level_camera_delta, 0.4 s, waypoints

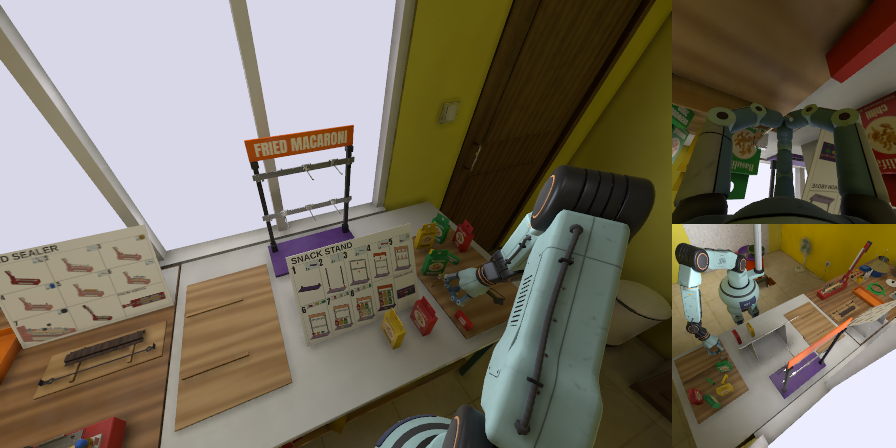R 403 741 489, -27 92 28, -90 -15 -40, 2, tips 0 -10 132, 8 6 132, -5 4 132. Base. Camera 1578, 0 66 75, 100 0 0

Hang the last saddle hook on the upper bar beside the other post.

R459376551523508475498t500504497i498497498m503497497 B500500500
